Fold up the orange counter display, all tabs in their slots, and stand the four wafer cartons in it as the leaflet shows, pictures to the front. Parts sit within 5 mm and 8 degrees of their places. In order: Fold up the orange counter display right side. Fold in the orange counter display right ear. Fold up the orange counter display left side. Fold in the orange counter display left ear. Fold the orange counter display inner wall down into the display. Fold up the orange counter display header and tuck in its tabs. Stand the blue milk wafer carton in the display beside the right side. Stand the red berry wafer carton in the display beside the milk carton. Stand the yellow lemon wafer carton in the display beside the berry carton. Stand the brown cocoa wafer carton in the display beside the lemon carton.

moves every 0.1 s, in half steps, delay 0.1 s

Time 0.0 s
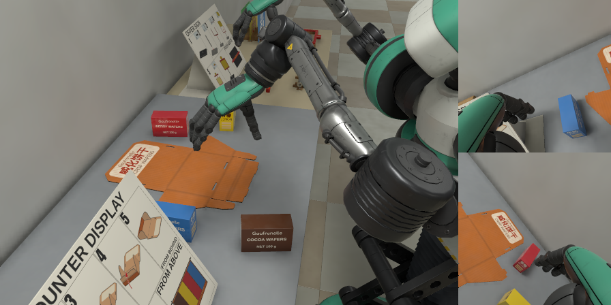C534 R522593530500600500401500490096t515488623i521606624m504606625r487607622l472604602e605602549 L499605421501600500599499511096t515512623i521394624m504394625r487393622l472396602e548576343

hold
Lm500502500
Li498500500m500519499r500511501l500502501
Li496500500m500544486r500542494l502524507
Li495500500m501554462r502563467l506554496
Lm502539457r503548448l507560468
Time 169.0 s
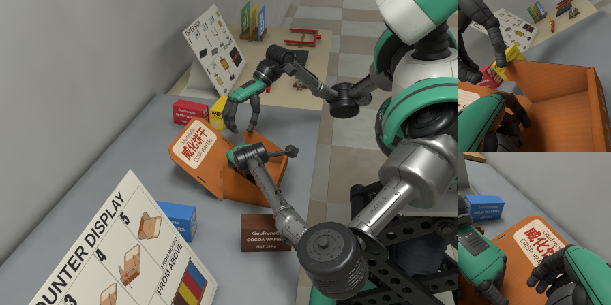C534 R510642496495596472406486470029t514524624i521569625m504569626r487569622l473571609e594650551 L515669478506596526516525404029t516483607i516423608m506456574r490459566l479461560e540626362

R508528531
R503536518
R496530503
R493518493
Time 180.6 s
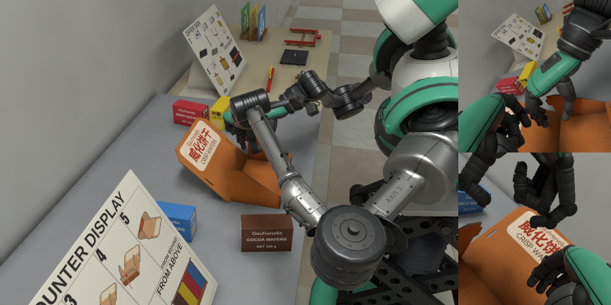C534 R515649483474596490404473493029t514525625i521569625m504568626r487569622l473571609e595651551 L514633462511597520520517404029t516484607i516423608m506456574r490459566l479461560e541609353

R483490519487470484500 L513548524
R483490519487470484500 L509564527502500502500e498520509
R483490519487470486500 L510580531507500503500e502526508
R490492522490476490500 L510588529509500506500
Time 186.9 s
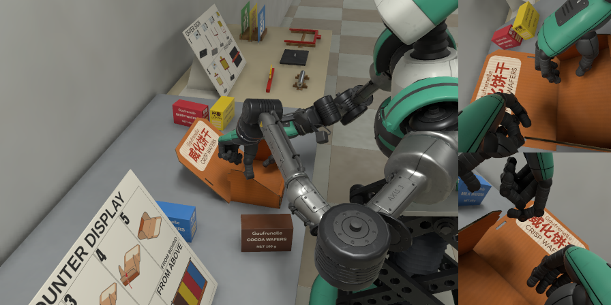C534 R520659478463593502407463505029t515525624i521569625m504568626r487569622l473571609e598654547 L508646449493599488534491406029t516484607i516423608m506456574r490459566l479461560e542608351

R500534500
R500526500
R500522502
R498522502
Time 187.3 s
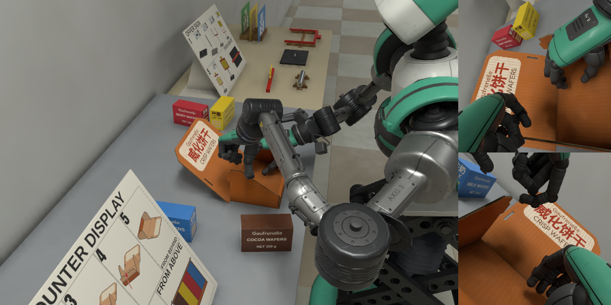C534 R520665477462593502408462505025t515528623i521569625m504568626r487569622l473571609e601655548 L508646449493599488534491406029t516484607i516423608m506456574r490459566l479461560e542608351

Rt500493502
Rt500490503
Rt500488503
Rt500486503
Rt500485504
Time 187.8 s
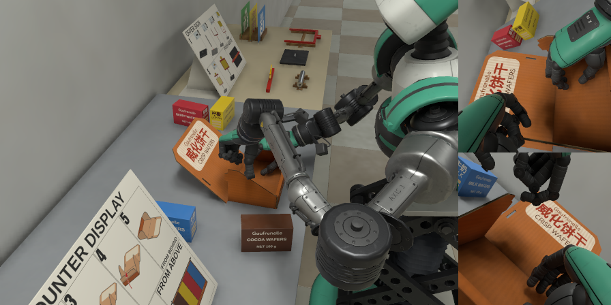C534 R521665477462592501408462505021t515533622i521569625m504568626r487569622l473571609e602655548 L508646449493599488534491406029t516484607i516423608m506456574r490459566l479461560e542608351

Rt500483504
Rt500482504 L496500501
Rt500481503
Rt500479503
Rt500478502
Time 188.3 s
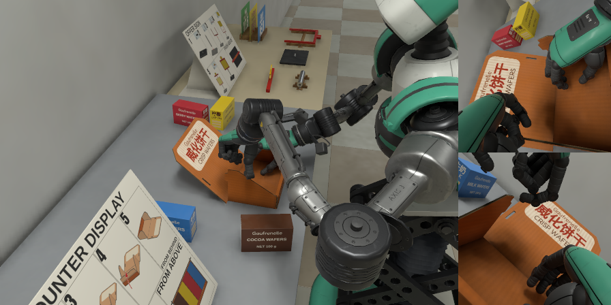C534 R520665478462592501408462505022t515532624i521569625m504568626r487569622l473571609e601655548 L508646449493599488534491406029t516484607i516423608m506456574r490459566l479461560e542608352

Rt500477502
Rt500476502 L494506499
Rt500475502 L485514499500502500500
Rt500475502 L485518497
Rt500474502 L491520496
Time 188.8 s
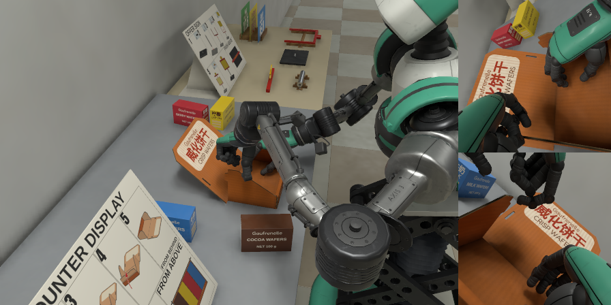C534 R520665478462592501408462505023t516530624i521569625m504568626r487569622l473571609e601655548 L506648449493599488533491406029t516484607i516423608m506456574r490459566l479461560e542608352

Rt500473501 L495516493
Rt500472501 L497508493
L497502493
Rt499471502 L497500493
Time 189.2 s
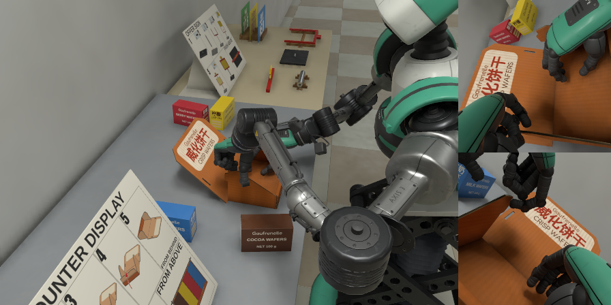C534 R520665478461592501408461505025t516529623i521569625m504568626r487569622l473571609e601655548 L505650447493599488533491406029t516484607i516423608m506456574r490459566l479461560e543609351

hold
hold
Rt499470501
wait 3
Rt499469501
L500500500
Rt499469500
L500500500
hold
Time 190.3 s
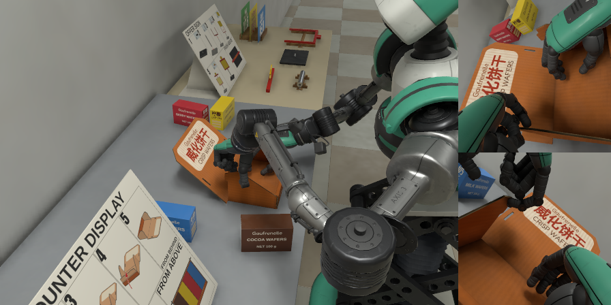C534 R520665478461592501408461505026t516527623i521569625m504568626r487569622l473571609e601655548 L505650446493599488533491406029t516484607i516423608m506456574r490459566l479461560e543608350

hold
hold
Rt499471501
hold
Rt499472501
hold
hold
Rt499473502
Rt499474502
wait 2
L500500498
L499500496
L497500496
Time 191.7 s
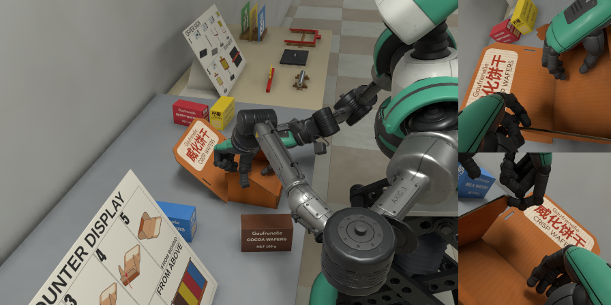C534 R520665478461592501408461505026t516528623i521569625m504568626r487569622l473571609e601655548 L505650446493599488533491406029t516484607i516422608m506456574r490459566l479461560e544608350

Rt498473502
L498500498
hold
hold
Rt498472501 Li499501500
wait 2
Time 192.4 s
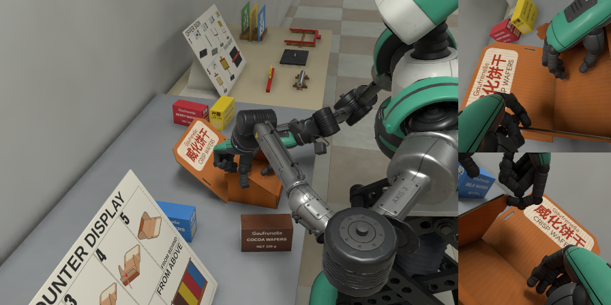C534 R520665478461592501408461505026t516528623i521569625m504568626r487569622l473571609e601655548 L505650446493599488533491406029t516484607i516422608m506456574r490459566l479461560e544608350

Li500501499
Rt498471502 L500500498
hold
Li500502500
Rt498471501 L498500500
hold
Rt498470501
